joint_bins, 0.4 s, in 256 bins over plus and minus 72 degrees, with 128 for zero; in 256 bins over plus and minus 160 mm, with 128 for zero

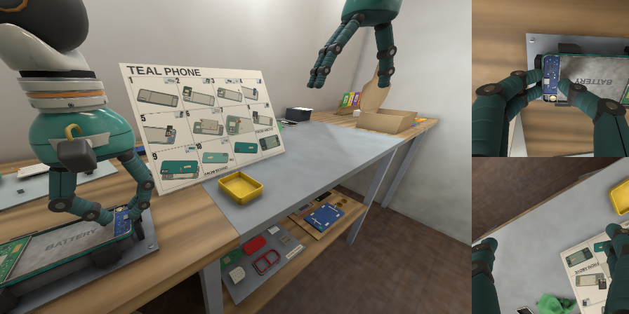R joints 98 71 -68 91 -79 98 132, 510 -282 232, 0 0 -100, 0 100 0, 126, tips 0 -75 146, 12 74 147, -12 74 147. L joints 79 56 -69 118 80 -87 13, 397 137 54, 1 0 -100, -43 91 0, 17, tips 0 18 145, 12 -17 147, -12 -17 147. Torso joints 465. Base. Camera 198 -12 226, 90 -12 -43, -13 -99 0

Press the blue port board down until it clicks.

128 128 128 128 128 128 128 255 128 128 128 128 128 128 128 128 128 128 129 129 129 129 129 128 70 128 137 128 128 119 128 128 119 128 128 128 128 128
